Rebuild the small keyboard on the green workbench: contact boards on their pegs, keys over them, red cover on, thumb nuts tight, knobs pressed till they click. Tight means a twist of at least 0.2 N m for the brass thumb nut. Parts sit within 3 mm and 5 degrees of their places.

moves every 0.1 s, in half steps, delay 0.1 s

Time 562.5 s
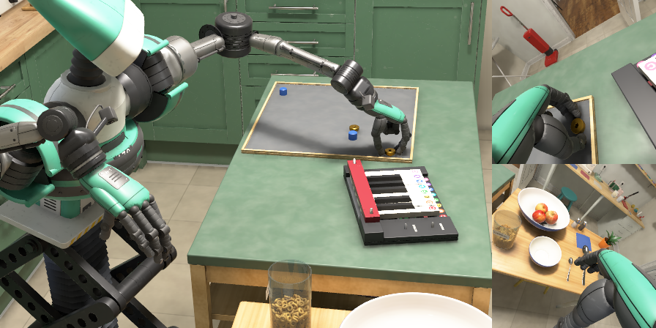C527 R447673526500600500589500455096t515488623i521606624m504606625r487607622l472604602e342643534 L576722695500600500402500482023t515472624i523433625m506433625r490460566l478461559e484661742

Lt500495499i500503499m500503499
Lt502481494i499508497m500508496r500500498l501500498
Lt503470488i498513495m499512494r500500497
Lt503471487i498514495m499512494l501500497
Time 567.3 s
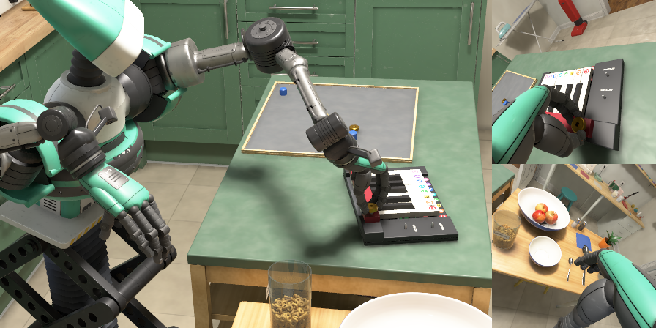C527 R446673526500600500589500455096t515488623i521606624m504606625r487607622l472604602e342643534 L552711612501600500420501440016t517468624i524436625m507438624r490457556l478458551e506645676

Li497516495m499508497
Lt500476491m500508497
L500506502500504500500t500475490
L500504502500524500500
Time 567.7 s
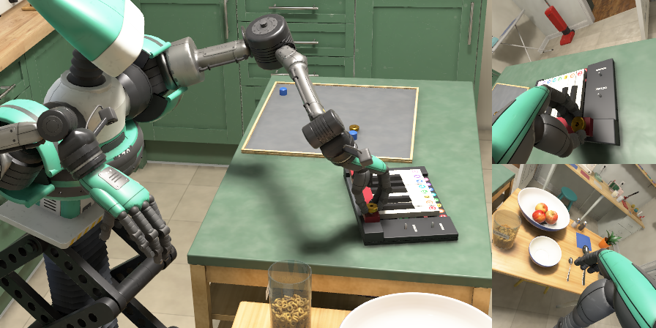C527 R447673526500600500589500455096t515488623i521606624m504606625r487607622l472604602e342643534 L552711612500600500415500447016t517468624i524435625m506439624r490457556l478458551e506645679

L502500502500550500500
L502500502500574502500e500490568
L502500504500590500500
L502500504500598500500t501476491m500508497
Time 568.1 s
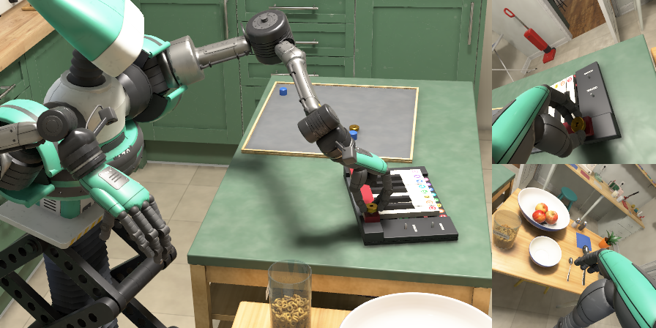C527 R447673526500600500589500455096t515488623i521606624m504606625r487607622l472604602e342643534 L553711612500600500403500477016t516468624i524436625m506438624r490457556l478458551e506644688

L504500502500600500500t500477492i498515495m500507497e493514582
L504500502500594500500
L504500502500588500500t500479492i498514495
L504502502500580500500t501480493i497513496m500507498
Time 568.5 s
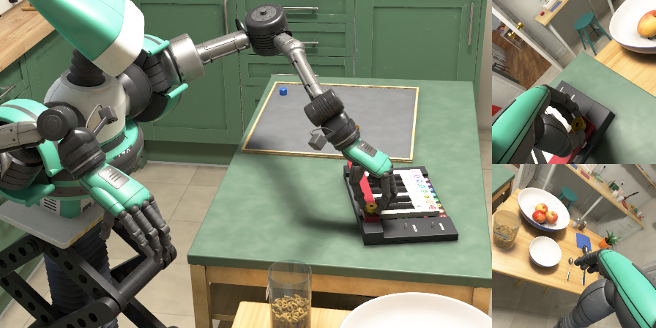C527 R446673526500600500589500455096t515488623i521606624m504606625r487607622l472604602e342643534 L553711612500600500411499546016t515468624i524436625m506438625r490457556l478458551e505646703

L504502502498572500500t501481493m500506498
L504502502498568500500
L504502502500566500500
L504502502500568500500e507530491
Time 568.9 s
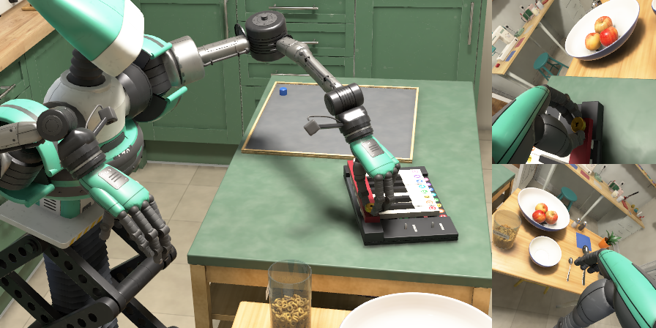C527 R446673526500600500589500455096t515488623i521606624m504606625r487607622l472604602e342643534 L553711612500600500448500585017t515468624i523435625m506437625r490457556l478458551e505652709

L504502502500572500500
L504502500500578500500
L504502500500584502500
L504504500500592502500e514522415
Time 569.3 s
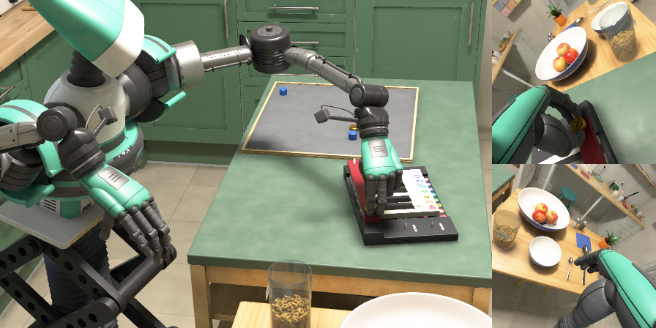C527 R446673526500600500589500455096t515488623i521606624m504606625r487607622l472604602e342643534 L553711612501600500498500600017t515468624i523435625m506437625r490457556l478458551e507659704

L502504500500594500500t501480493i498515495m500508497
L502504500502586500500
L502504500502574500500
L500504500502560500500
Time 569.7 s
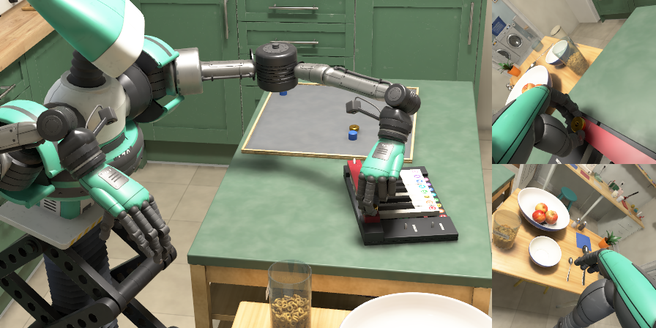C527 R446673526500600500589500455096t515488623i521606624m504606625r487607622l472604602e342644534 L554711611500600500559500581017t515468624i524435625m507437625r490457556l478458551e509663684

L498504502502534500500
hold
hold
L500500504t501481493i498512496m500506497
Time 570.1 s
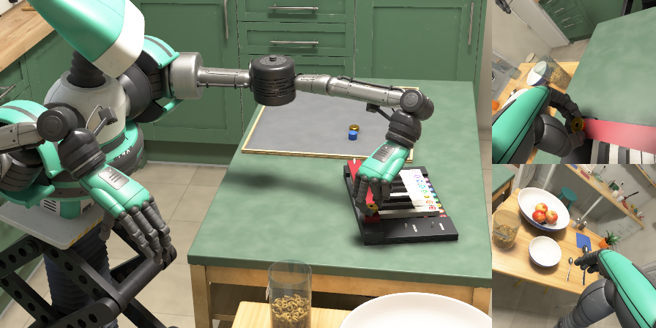C527 R447673526500600500589500455096t515488623i521606624m504606625r487607622l472604602e342644534 L554711611500600500579500562017t515468624i524436625m507438625r490457556l478458551e507663669

L498496504502496500500t501491498i499506499m500503499
L498496504500484500500t501500500i500499500m500501500
L498496504500468500500t501501500m500499500e512492569
L498496504500440500500t501501500i500498500m500499500
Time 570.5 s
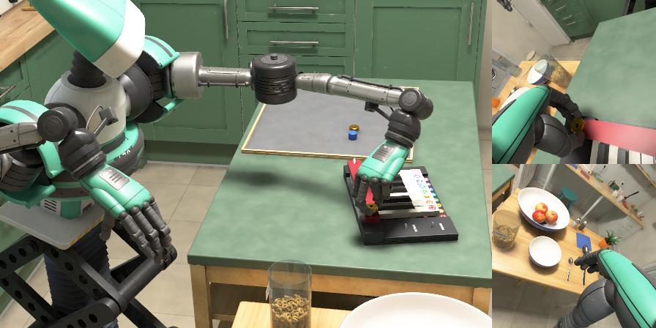C527 R447673526500600500589500455096t515488623i521606624m504606625r487607622l472604602e342644534 L554711611501600500576499565018t514470624i524435625m507437625r490457556l478458551e508663673

L498494504500416502500t501502500i500498500m500498500
L498494502498406502500t501503500i500496500m500497500e493484620
L500494502496404500500m500498499
L498496500496408500500i500498500
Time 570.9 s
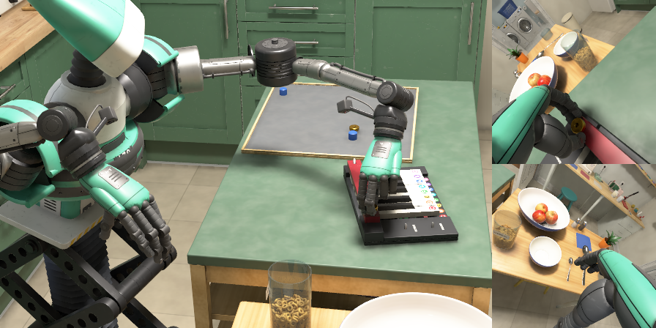C527 R447673526500600500589500455096t515488623i521606624m504606625r487607622l472604602e342644534 L553710612500600501532499595024t515472624i524432625m507433626r490457556l478458551e509661695

L498496498498416500500t500502500i500501500r500501502l500501501
L498496498498424500500i500501500m500499500r500502506l501502505e487460531
L498498498498430500500r500501504l500501504
L498498500498432500500r501503504l501501503
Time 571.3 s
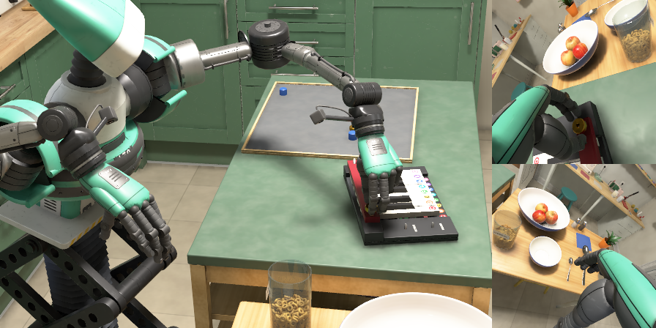C527 R447673526500600500589500455096t515488623i521606624m504606625r487607622l472604602e342643534 L553710612500600501465499594028t515475624i524431625m507431625r490459559l478460554e505652708

L498500498498432500500r501502504l501502503
L498498498500430500500l501502503
L498500498500426500500t500501500r500500502e501470470
L500500498500414500500r499500502
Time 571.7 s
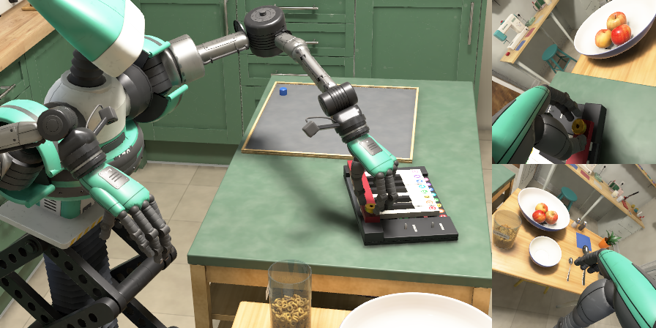C527 R447673526500600500589500455096t515488623i521606624m504606625r487607622l472604602e342644534 L553710612500600500428500570029t515475624i524431625m507431625r491461563l479462557e504647707

L500500498500404500500l500499501e506474434
L500500498500396500500
L502498498500392500500r500499501l500499501e503482404
L500500498502390502500l500500501
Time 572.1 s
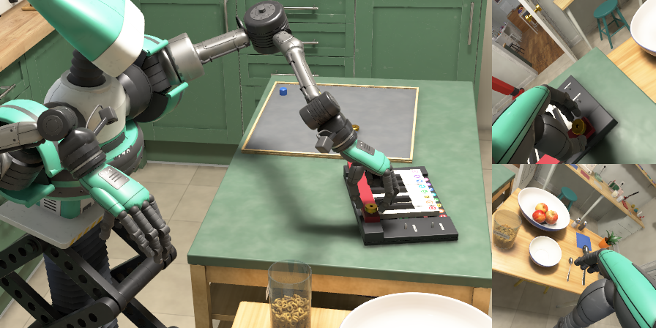C527 R447673526500600500589500455096t515488623i521606624m504606625r487607622l472604602e342643534 L553710612500600499400500509030t515476624i524431625m507431625r490461565l479461558e505642695

L498500498502388502500t500499500i500502500m500501500
L498502500502388502500t500495500i500505500m500504500e491522395
L498504500502392502500i500505500
L496504500502426502500i500505500m500505500
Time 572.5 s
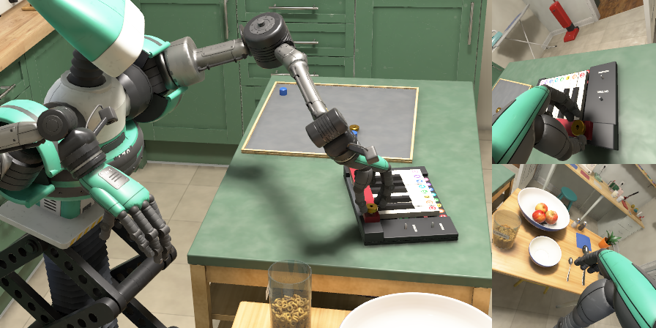C527 R447673526500600500589500455096t515488623i521606624m504606625r487607622l472604602e342643534 L554710611501600499424500435027t515475624i524433625m507432625r490460566l478461559e505644674

L496506500502468502500t500501500i500504500m500505500
Lt501495499i499503499m499502499
L498502500t502481494i499508497m499507496r500500498l501499498
Lt504470489i498513495m499513494r500500497
